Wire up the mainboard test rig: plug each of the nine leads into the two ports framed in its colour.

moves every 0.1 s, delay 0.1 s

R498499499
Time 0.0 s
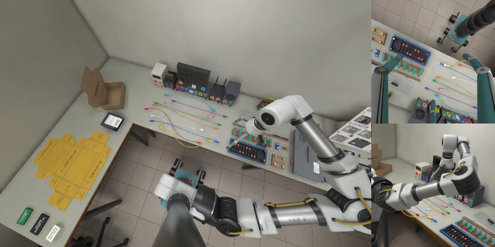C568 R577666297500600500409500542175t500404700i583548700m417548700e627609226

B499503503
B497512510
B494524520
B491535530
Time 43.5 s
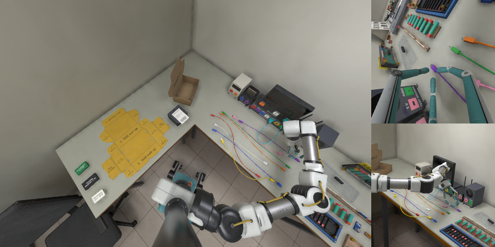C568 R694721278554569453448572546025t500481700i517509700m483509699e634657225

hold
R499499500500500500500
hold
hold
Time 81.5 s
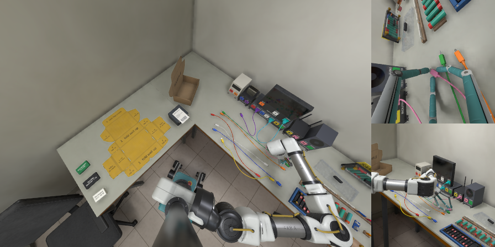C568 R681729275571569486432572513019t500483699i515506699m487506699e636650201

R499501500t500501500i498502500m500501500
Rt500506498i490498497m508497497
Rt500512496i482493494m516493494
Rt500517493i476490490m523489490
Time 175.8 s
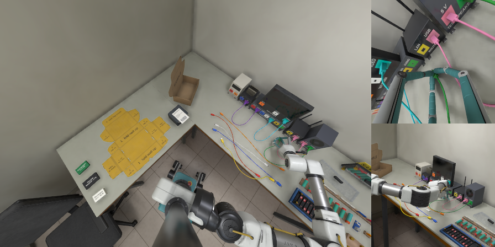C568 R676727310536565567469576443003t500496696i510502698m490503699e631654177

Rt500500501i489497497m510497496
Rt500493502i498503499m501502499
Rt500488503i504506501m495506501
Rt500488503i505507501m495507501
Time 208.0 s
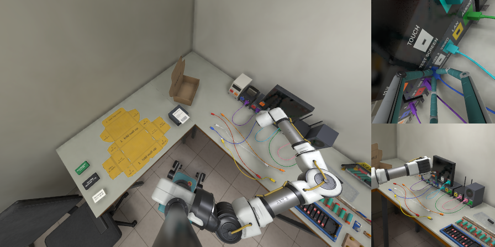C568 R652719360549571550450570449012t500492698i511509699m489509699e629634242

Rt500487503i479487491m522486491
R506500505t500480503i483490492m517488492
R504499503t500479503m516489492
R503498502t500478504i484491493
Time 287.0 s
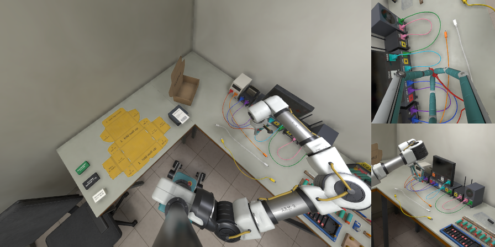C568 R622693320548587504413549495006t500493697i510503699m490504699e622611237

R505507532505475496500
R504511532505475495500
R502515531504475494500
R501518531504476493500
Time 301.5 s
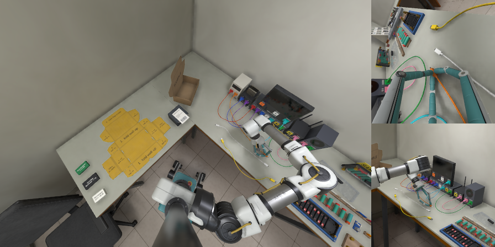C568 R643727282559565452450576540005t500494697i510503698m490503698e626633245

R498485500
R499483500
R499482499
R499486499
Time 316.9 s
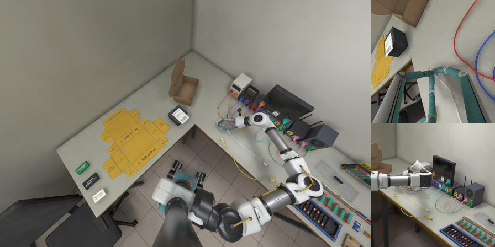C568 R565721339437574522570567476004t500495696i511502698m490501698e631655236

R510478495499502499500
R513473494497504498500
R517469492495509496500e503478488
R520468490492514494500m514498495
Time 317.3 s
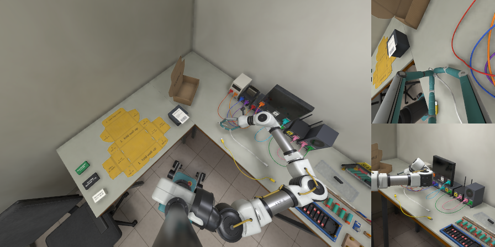C568 R570713337439576522570565472005t500495697i511502698m490501698e632651233

R523468488491518493500
R524471488490520492500
R524475489491521492500
R523478489491522492500
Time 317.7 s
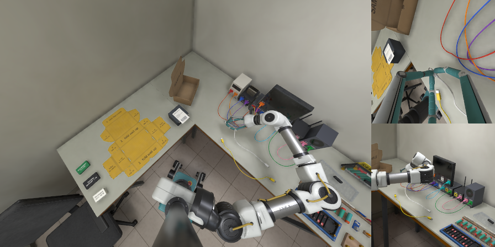C568 R579705334451583526567555451005t500495697i511502698m490502698e634642228

R522481488492523492500
R522483489493523493500
R522485489494523493500
R522487489495523493500e500483484
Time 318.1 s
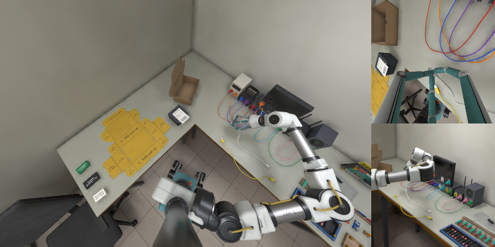C568 R587700331465589530555546430005t500495697i511502698m490502698e634636223

R522488489496524493500
R521489490497524493500
R521490491497524494500
R521491491498524494500i487498496
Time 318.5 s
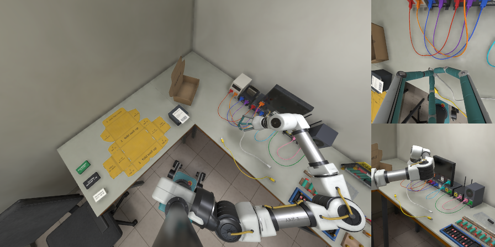C568 R596697328480592534537539416005t500495697i511502698m490502698e634631218

R521492492499525494500
R521492492501525494500
R522494493502525495500
R522495494502524495500
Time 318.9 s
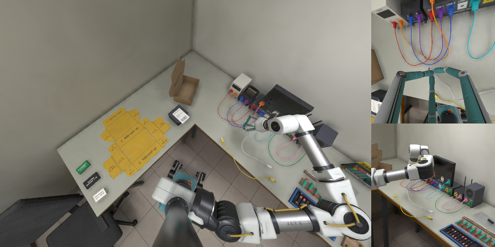C568 R605695326496593537514538408005t500495697i511502698m490502698e634629214

R523496495503524495500e499494491
R523497496504524495500e499494491
R524498497506524495500
R524500498507524496500
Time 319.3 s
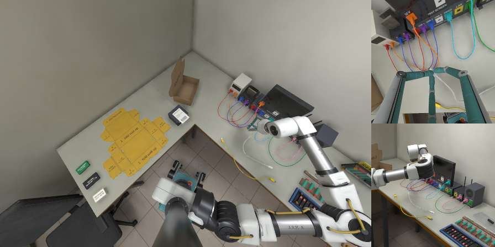C568 R614694324512591540491541409005t500495697i511502698m490502698e633626211

R525502499507524496500
R526503501508524496500
R526506502509523496500t500502499
R527508503510523496500
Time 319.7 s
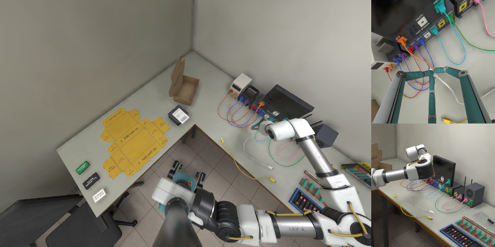C568 R624695325527586543470550419004t500495697i511502698m490502698e633626210

R528511505511522496500
R530514507512522496500t500501499e501504504
R531520510513521497500e501505507
R531525513513520497500
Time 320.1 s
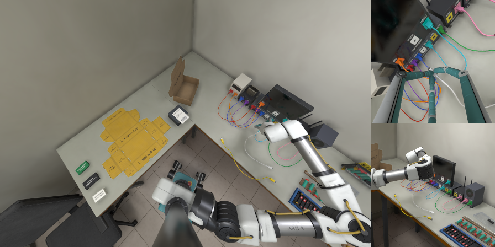C568 R635699327541579545453561436004t500495696i511502698m490502698e633627211

R528532516509515498500t500501500
R524535519506508498500
R520535521503504499500
R517532523
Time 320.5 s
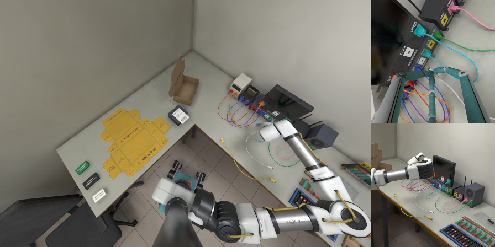C568 R644710333548575546447567448004t500495696i511502698m490502698e633631218

R515526524e498508525
R513521524e497505524
R512516523
R510512521
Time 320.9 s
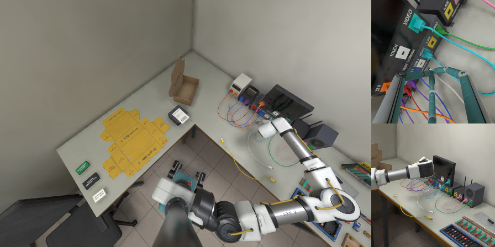C568 R650719341549574546447567448004t500495696i511502698m490502698e632633226

R508508519
R506505516
R503501511
R501500505
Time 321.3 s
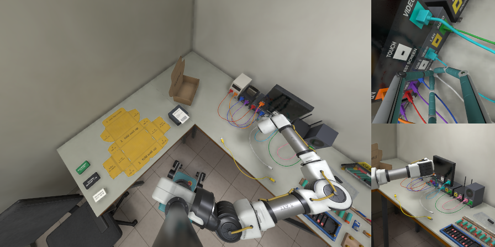C568 R652722347549574546447567448004t500495696i511502698m490502698e631634232

Rm514499496
Ri486498496
Rm514498495
Ri487497495m513496495
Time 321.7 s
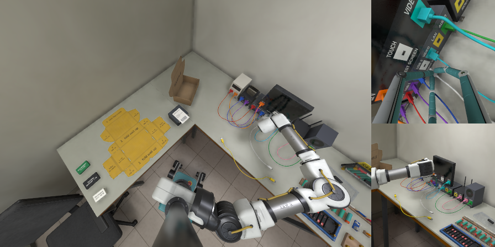C568 R653722348549574546447567448004t500495696i511502698m490502699e631634232

R500497501
R503496503
R506495506i488498496
R507495507
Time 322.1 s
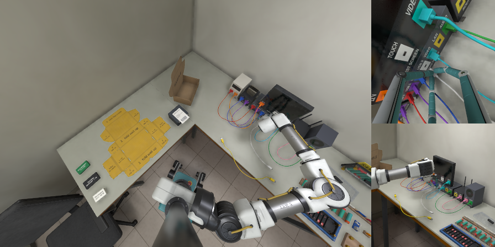C568 R654721349549574546447567448004t500495696i511502698m490501698e631635233

R506496507
R505497506
R503498504
Ri488497496
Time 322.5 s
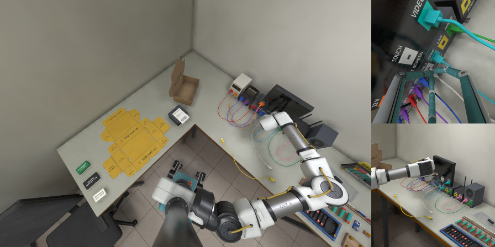C568 R656721351549574546447567448004t500496696i511503698m490502698e631635234

Ri488496496
hold
R501499500
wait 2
R503499501
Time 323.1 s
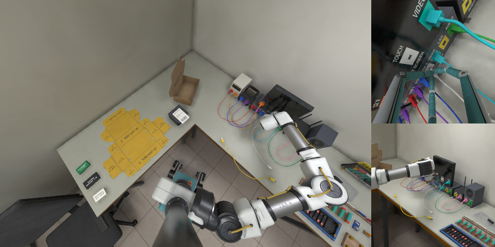C568 R656721351549574546447567448004t500496696i511503698m490502698e631635234

R504500502i488495496m514497495
R505500503
R506500504
R507500505i487496496m512495496
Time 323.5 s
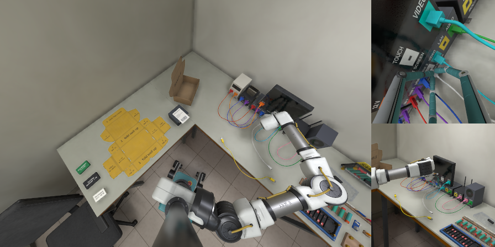C568 R657721352548574546447567448004t500496696i512504698m491504698e631635235

R507500505
hold
R505499504m512492495
hold
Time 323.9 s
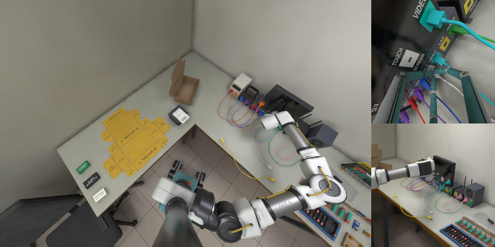C568 R658721352548575546446566448006t500496696i511507699m490507699e631636236

hold
hold
R499499500500500500500
hold
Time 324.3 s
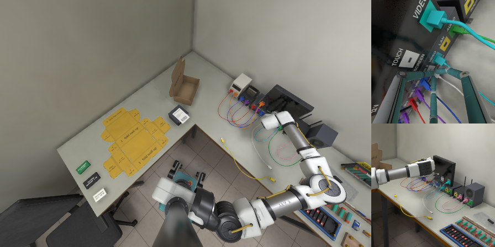C568 R658721352548575546446566448006t500496696i511507699m491507698e631636235

hold
hold
hold
R502497502
R503497504501500499500
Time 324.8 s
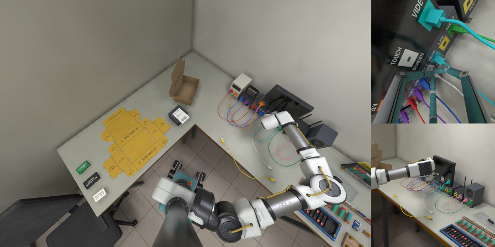C568 R657722352548575545446566448005t500496696i511505699m491505698e631636235

R503496505
R504496505
R504496505501500499500
hold
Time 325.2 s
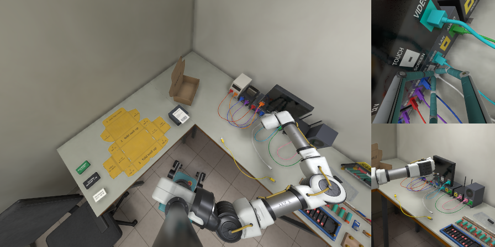C568 R658721352548575546446566448006t500496696i511507699m491507698e631636236

hold
R499499500500500500500
hold
hold
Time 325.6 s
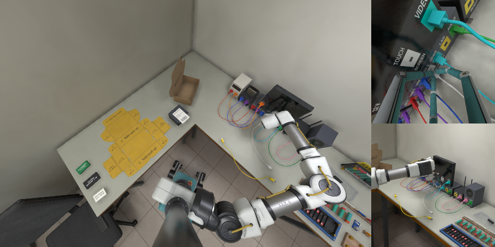C568 R657721352548575545446566448005t500496696i511506699m491505698e631636235

R501499501
hold
hold
R503498502
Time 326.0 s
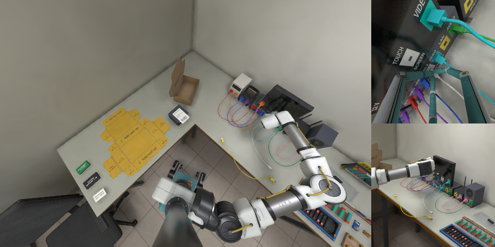C568 R657721352548575545446566448005t500496696i511506698m490505698e631636235

R504498503501500499500
R504498504
R505498504501500498500
hold
hold
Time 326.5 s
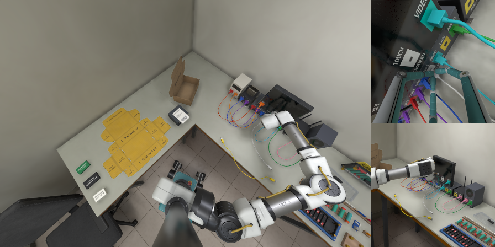C568 R658721353548575546446566448006t500496696i511507698m490506698e631636236

R504498503501500499500
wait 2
R506498504
R507497506
R507497506
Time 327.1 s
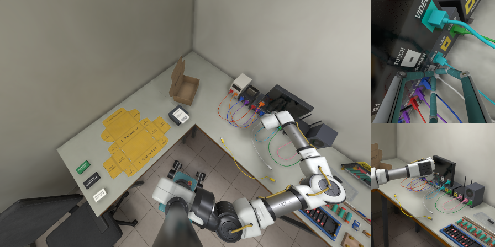C568 R658721353548575546447567448007t500496696i510508698m490507698e632636236

hold
hold
hold
R506499504
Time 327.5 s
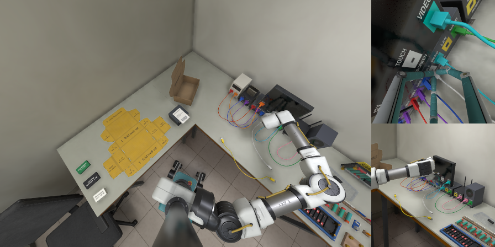C568 R659720353548575546447566448008t500496696i510510699m490508698e632636236

R507499505
R509498506
R510498506
hold
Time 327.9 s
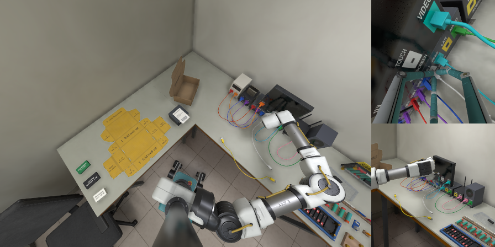C568 R660720354548575546447566448008t500496696i511509698m490509698e632636237

hold
hold
hold
hold
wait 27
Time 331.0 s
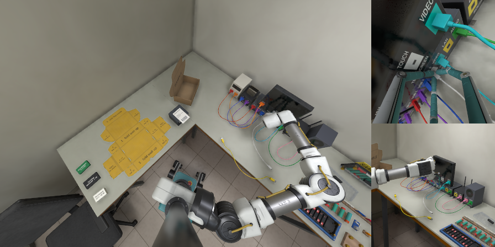C568 R660720354548575546446566448008t500496696i510510698m490509698e632636237

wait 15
R504500503i489490496
R502501501t500496501i493493498m507493498
R501502500t500490503i500497500m500497500
R499502499t500488503i504499501m495500501
R499502499t500489503i504500501
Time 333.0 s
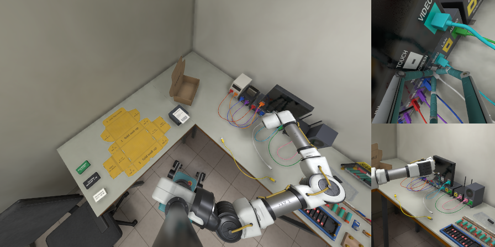C568 R659720353548574546447567448012t500492697i512508699m488508698e632636236

R497501498t500487504i504500501m496501502
R496496494t500486504i501500500m499501501
R495489491t500486504
R494480488t500488503
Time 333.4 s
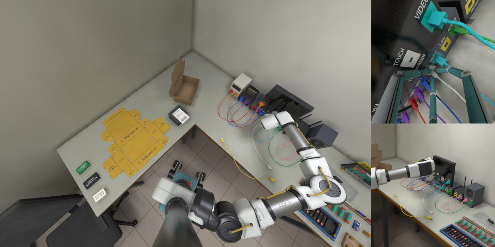C568 R657720351549574546447567448021t500484699i515508699m485509700e631636234

R492473485t500490502
R491468484e503488481
R490463482t500502499e503487479
R489458479t500507499e502487476
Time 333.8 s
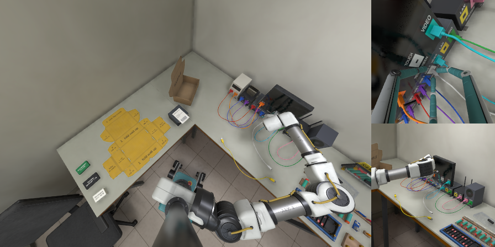C568 R655711346549574546447567448027t500476701i515508699m485509700e632632227

R487456474500501501500t500507499e503489471
R484461465499506503500e502489472
R481469458498511506500
R479479456497516508500
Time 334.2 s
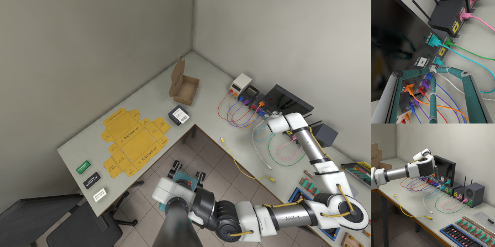C568 R651698337549575544443566451022t500482700i515508699m485509700e633628219

R479487458497519509500
R480493461497522509500
R482496464496523508500
R484499466496523507500e498493502
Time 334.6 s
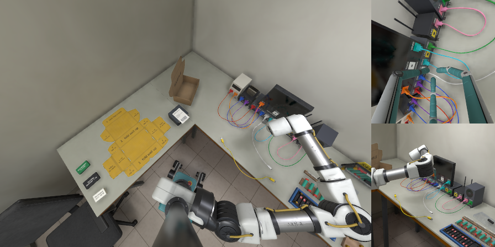C568 R644696322549582530426558464022t500482700i515508699m485509700e633626215

R486501468496524507500
R488502468496524506500
R490503470497524505500
R492505471497524503500
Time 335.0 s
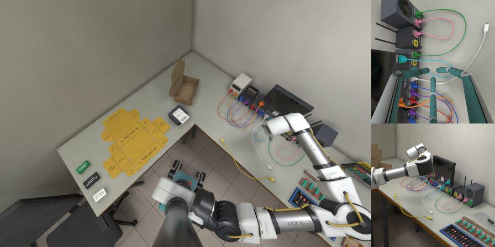C568 R641697311549586514416551484022t500482700i515508699m485509700e632624217

R493507471497524502500
R495509471496524501500
R497510472496525501500
R499512472496525500500e499501508
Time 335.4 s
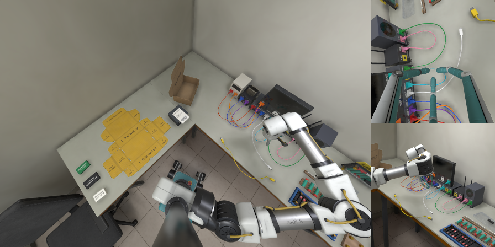C568 R639700300549587497413549506022t500482700i515508699m485509700e632625219

R500513473496524498500
R500513472496524497500
R501514472497524496500
R502516471497524495500
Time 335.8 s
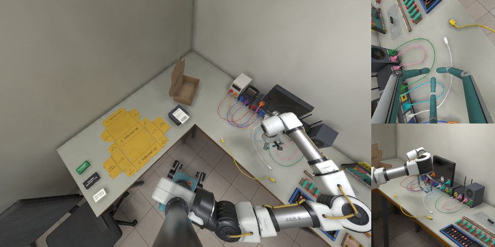C568 R640705290548586480419552527022t500482700i515508699m485509700e632625221

R502517471497524494500
R502519470496523493500
R503521470496523493500
R504523470496521492500
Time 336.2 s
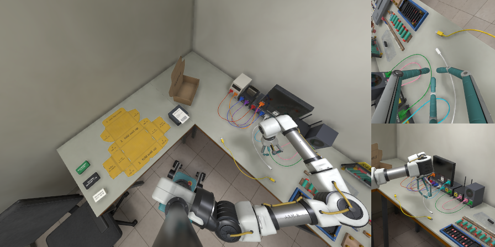C568 R641711279546581464433558545022t500482700i515508699m485509700e632628223

R505523472496519492500
R506523475497515493500e502511503
R506522480498512494500
R505520484499508496500
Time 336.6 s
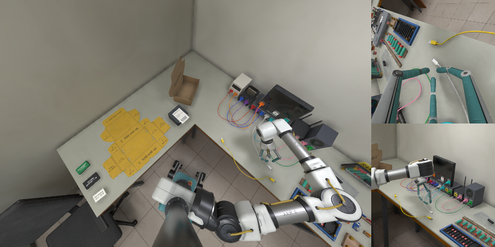C568 R643718270545576452447565555022t500482700i515508699m485509700e633632224

R504516488499506497500
R502510492
hold
hold
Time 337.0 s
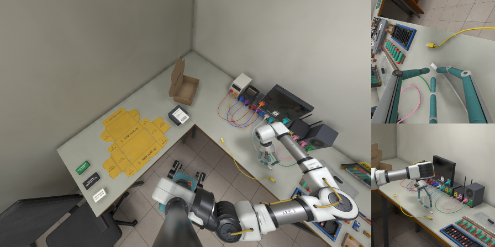C568 R644723267544574449452567556022t500482700i515508699m485509700e633634224

R499499499
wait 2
R502500492500501500500
R505502486500502500500
R506506483500503500500
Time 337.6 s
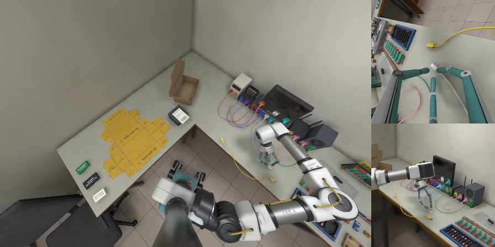C568 R644723265544574449452567557022t500482700i515508699m485509700e634634222

R505510485500503500500
R503513490
R501513495
R500508497500501500500
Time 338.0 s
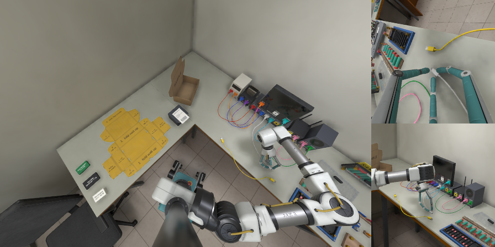C568 R646727261542574448454567558022t500482700i515508699m485509700e634637220

R499504499t500504499i498499500m503498499
R499502499t500506500i496499501m505498500
R499503499
Rt500504500i496500500m503499500
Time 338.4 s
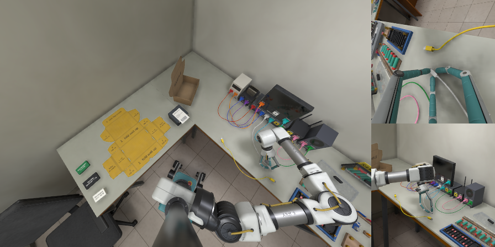C568 R646729261541574448454567558013t500487700i512505699m488505699e635637220

Rt500502498i495500498m504500498
Rt500506497i491498496m510497496
Rt500507497i487496495m513496495
R499498499t500506498
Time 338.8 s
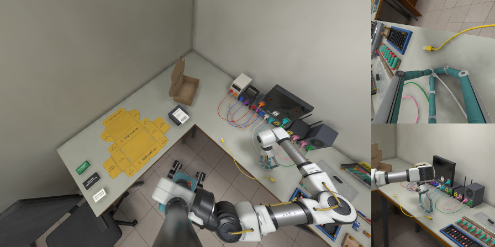C568 R646729261541574447454567558006t500493697i511502698m489502698e635638220

R499496499
R499493499t500502499m513497496
R499490500
R498487500
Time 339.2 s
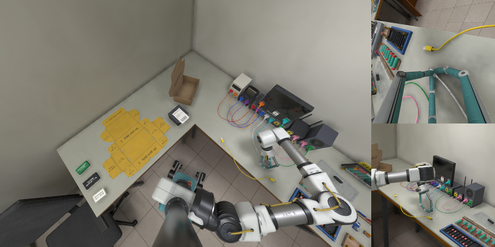C568 R646729261541574448454567558005t500495696i510502698m490502698e634637219

R498485500
R499482500e499494498
R499481499i487497496e499493497
R499485499
